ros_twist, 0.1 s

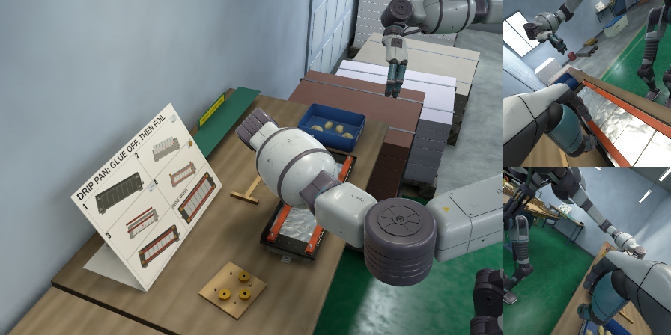R 546 -289 190, -6 28 -96, -17 94 28, 35, tips 21 31 153, 29 85 155, 6 86 155. L 722 171 105, 0 -1 -100, 32 95 -1, 32, tips 22 -32 153, 30 -85 155, 6 -84 155. Base. Camera 425 1113 962, 31 -71 -64, -92 -40 0

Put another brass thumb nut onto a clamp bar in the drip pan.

right_twist: {linear: {x: 0.000, y: 0.000, z: 0.000}, angular: {x: 0.00, y: 0.00, z: 0.00}}
right_gripper: {position: 0.034}
right_thumb: {thumb_x: 0.000, thumb_y: 0.000, thumb_z: 0.000}
right_index: {index_x: 0.000, index_y: 0.000, index_z: 0.000}
right_middle: {middle_x: 0.000, middle_y: 0.000, middle_z: 0.000}
left_twist: {linear: {x: 0.008, y: 0.238, z: 0.005}, angular: {x: 0.00, y: 0.00, z: 0.00}}
left_gripper: {position: 0.032}
left_thumb: {thumb_x: 0.000, thumb_y: 0.000, thumb_z: 0.000}
left_index: {index_x: 0.000, index_y: 0.000, index_z: 0.000}
left_middle: {middle_x: 0.000, middle_y: 0.000, middle_z: 0.000}
cmd_vel: {linear: {x: 0.000, y: 0.000}, angular: {z: 0.00}}
